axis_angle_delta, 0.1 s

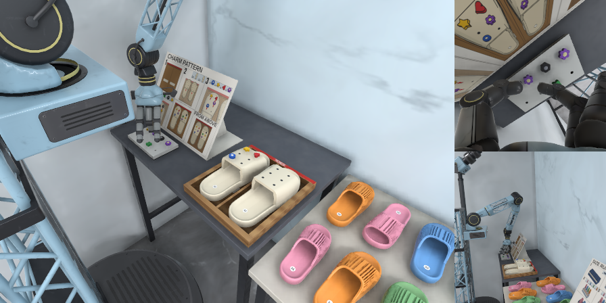R 386 273 828, -8 -12 -99, -60 -79 15, 26, tips 0 -26 158, 30 125 156, 0 23 160, -30 125 157. Camera -1 -584 1399, 53 59 -61, 75 -67 1

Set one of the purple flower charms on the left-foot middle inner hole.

position: 0.0 0.0 -0.9; rotation: 0.99 0.11 0.06 0.7; gripper: 2.6; thumb: 0.0 0.0 0.0; index: 0.0 0.0 0.0; middle: 0.0 0.0 0.0; ring: 0.0 -0.1 0.1
